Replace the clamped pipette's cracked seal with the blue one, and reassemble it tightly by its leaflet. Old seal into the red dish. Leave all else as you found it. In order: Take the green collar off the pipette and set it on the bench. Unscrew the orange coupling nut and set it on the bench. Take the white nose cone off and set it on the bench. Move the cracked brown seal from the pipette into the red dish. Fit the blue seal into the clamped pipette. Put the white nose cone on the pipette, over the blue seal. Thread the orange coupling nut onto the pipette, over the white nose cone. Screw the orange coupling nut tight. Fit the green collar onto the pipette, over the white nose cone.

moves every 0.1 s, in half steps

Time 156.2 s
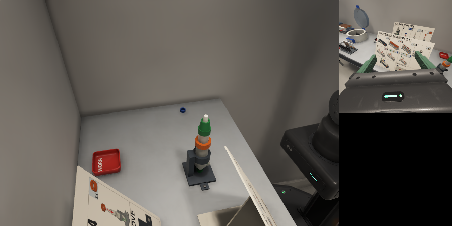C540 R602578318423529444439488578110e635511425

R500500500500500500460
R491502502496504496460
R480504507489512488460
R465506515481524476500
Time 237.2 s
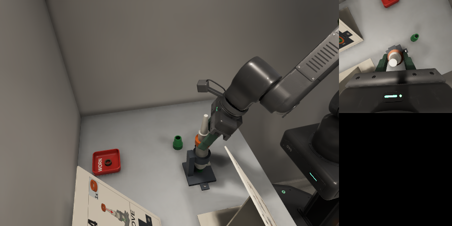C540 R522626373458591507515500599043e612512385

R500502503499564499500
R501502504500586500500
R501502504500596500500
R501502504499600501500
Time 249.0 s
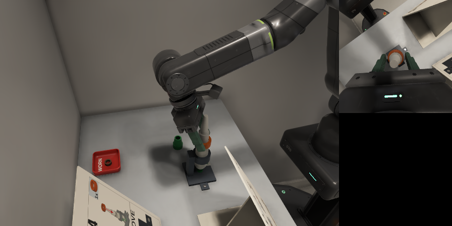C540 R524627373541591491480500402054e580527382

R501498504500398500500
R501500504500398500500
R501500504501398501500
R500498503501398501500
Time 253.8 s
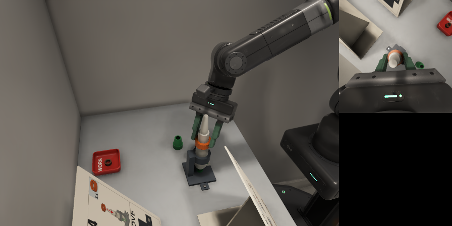C540 R522627372476591465418500557043e607513392

R500502500500524500500
R500500500500508500500
hold
hold
R500500500500500500511
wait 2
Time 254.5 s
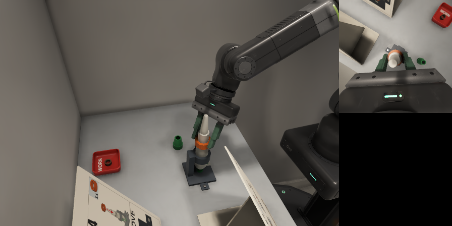C540 R522627372472591468425500566043e609512391

hold
hold
hold
R503500500500496500500
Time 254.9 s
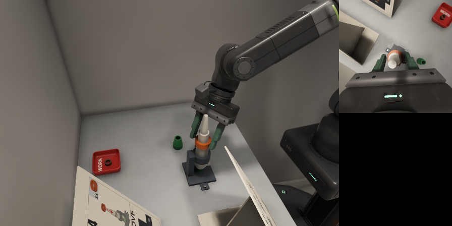C540 R522627372472591468425500566054e609512391

R503500500500482500500
R503498500500462500500
R503498500500434500500
R504500499500412500500
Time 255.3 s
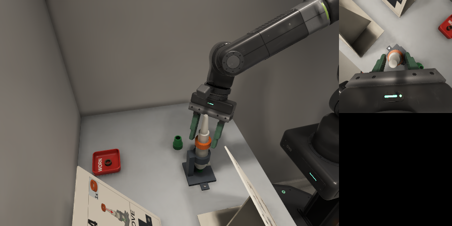C540 R522627372482591462409500542054e604514392

R504500499500402500500
R504500499500398500500
R506500500500398500500
R506500500500398500500
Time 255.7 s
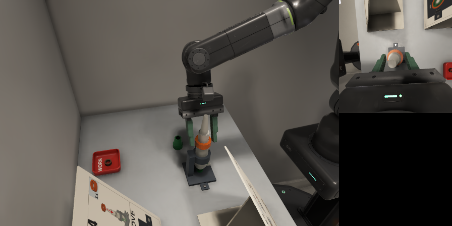C540 R523627372514591460405500468054e591519391

R507498502500398500500
R507498502500398500500
R505498503500398500500
R504500504500398500500
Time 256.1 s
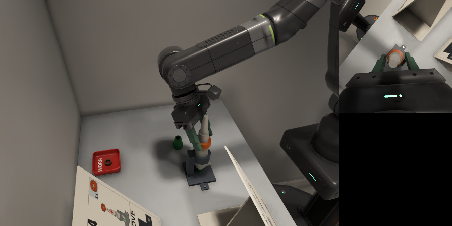C540 R523627372538591481456500410054e581525385

R503500503500398500500
R503500503500398500500
R503498503500398500500
R501500504500398500500
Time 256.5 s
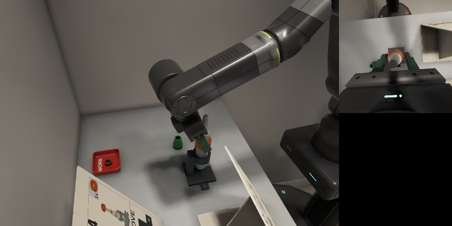C540 R523627373540591513531500405054e580528377

R501500504500398500500
R500498503500398500500
R498498504500398500500
R498498504500398500500
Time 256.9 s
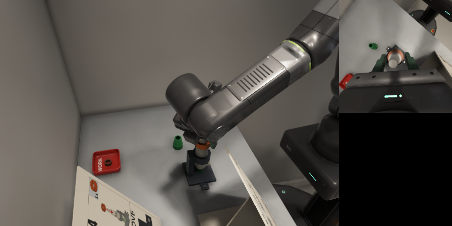C540 R523627374523591536584500446054e587525372

R497498503500398500500
R499498501499398501500
R499500501499400501500
R499500499500406500500
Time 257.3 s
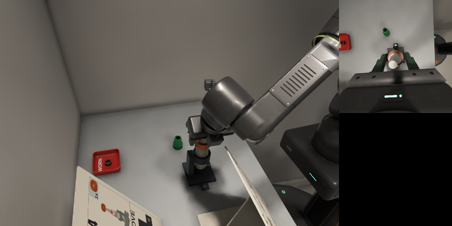C540 R522627374488591540595500530054e599518374

R499500499500426500500
R500498500500450500460
R501498501500476500460
R501498501499494501460
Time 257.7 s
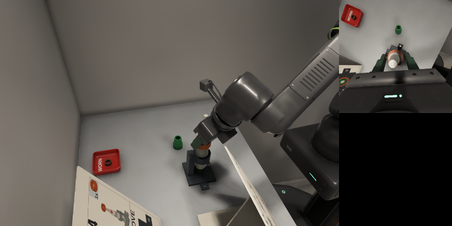C540 R522627374473591533576499565044e604515377

R500498500499500501460
R501498501500500500490
R501498501500500500490
R501498501499500501490
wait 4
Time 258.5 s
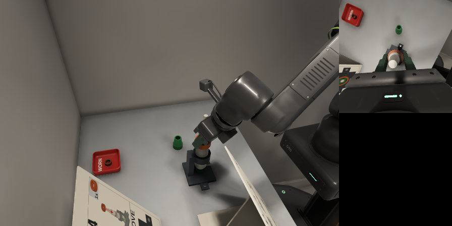C540 R522627374473591532576499566043e605515378

R501498501499520501500
R501500501499544501500
R503500503501570501500
R503500503501592501500
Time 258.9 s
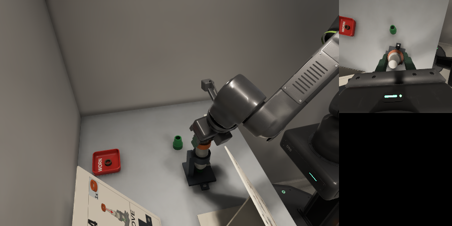C540 R522627374484591539592499540043e600518375

R504500502500604503500
R504500502500606503500
R504500502501608501500
R506500500501608501500
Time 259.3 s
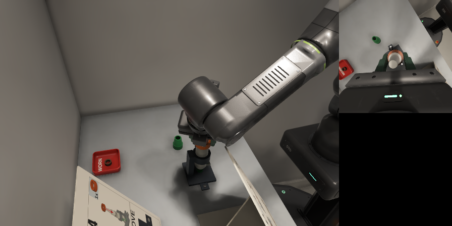C540 R523627374517591539593499462043e588524372

R504500499501608501500
R504500499501608501500
R504500499501608501500
R503500497501608501500
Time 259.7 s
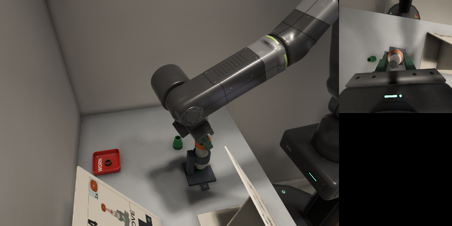C540 R524627373540591515536499407043e580528376

R503500497501608501500
R502500496501608501500
R500500497501608499500
R500500497501608499500
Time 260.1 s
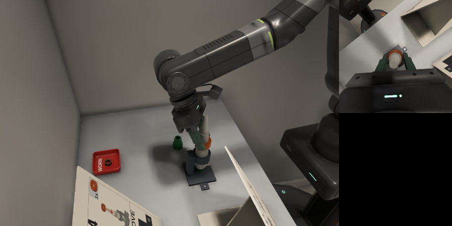C540 R523627372538591481457499410043e581526385

R500500497501608499500
R497500497501608499500
R497500497501608499500
R497500500501606499500
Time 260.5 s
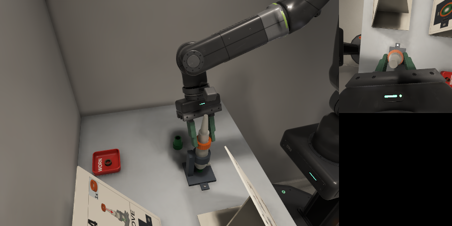C540 R523627372513591460405500470043e591519391

R497500500500594500500
R497500500500582500500
R499500501500564500500
R499500501500548500500
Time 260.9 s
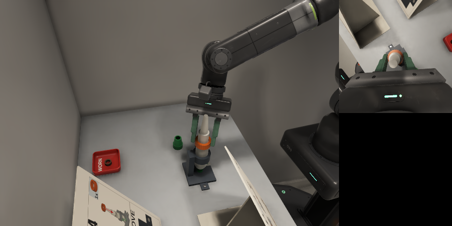C540 R522627372487591460405500531043e602514392

R499500501500542500500
R499500501500540500500
R499500501500538500500
R499500501500538500500
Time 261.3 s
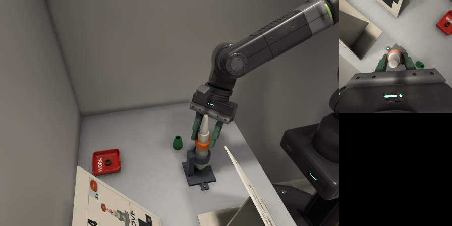C540 R522627372476591465418500557044e607513391

R499500501500542500500
R499500501500542500500
R499500501500538500500
R499498501500532500500
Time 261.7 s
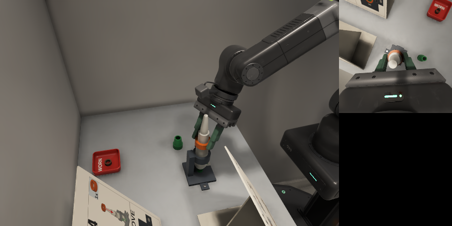C540 R522627372467591473437500577043e610512390

R500498500500520500500
hold
hold
R500498500499504501517
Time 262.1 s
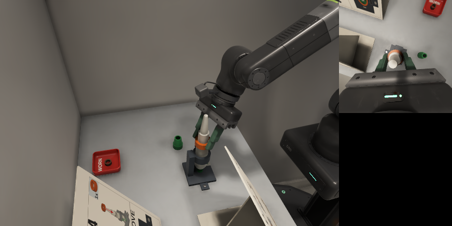C540 R522627372466591476442500582043e611512390

hold
hold
hold
hold
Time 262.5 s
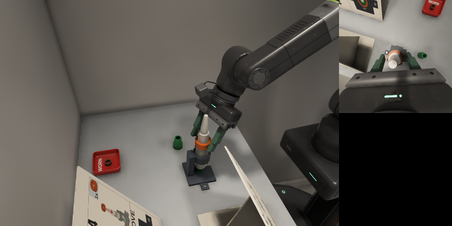C540 R521627372465590476443500582060e611512390

hold
hold
hold
R516486512499502501500
R531472526497504505500
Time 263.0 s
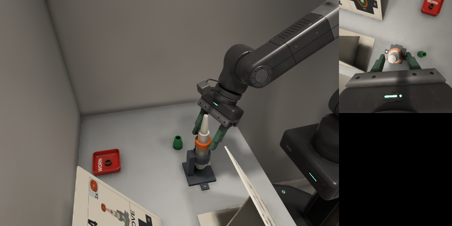C540 R523626373465590476444500583060e613511391

R543464548494506511500
R539468567491506516500
R506484578487508522500
R465506575487510522500
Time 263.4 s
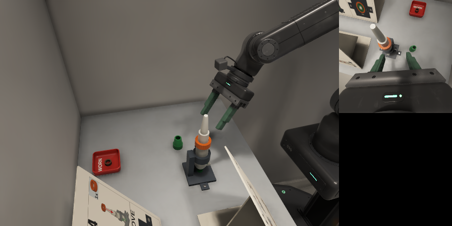C540 R527620388450582471449500586060e625509396

R432528561488510519500
R415544549491508516500
R420556534495504512500
R435560521497502508500
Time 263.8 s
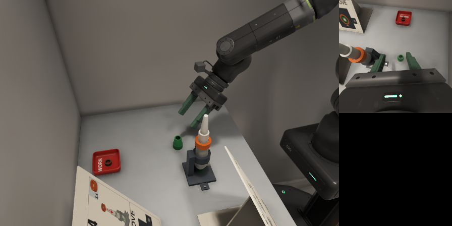C540 R512629397441575469453500588060e606513401

R456558510498502507500
R476552506498502504500
R491538502
R497524500
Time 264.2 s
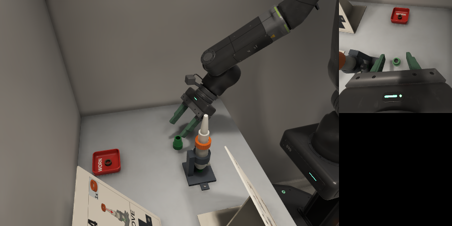C540 R505641399439572468454500589060e591519404

R501510499
hold
hold
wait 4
R503498497
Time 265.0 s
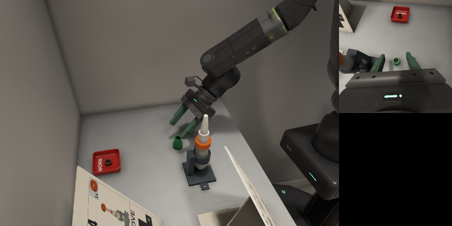C540 R505642399439572468454500589060e590520404

hold
hold
hold
R503522500
R503544500
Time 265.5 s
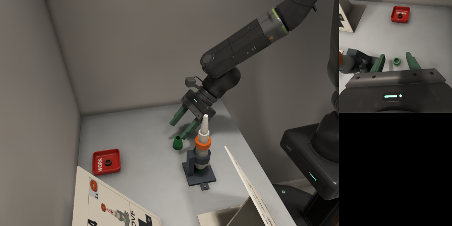C540 R505644399439572469454500589060e589520405

R500548500
R501540499
R503530497
R503520500
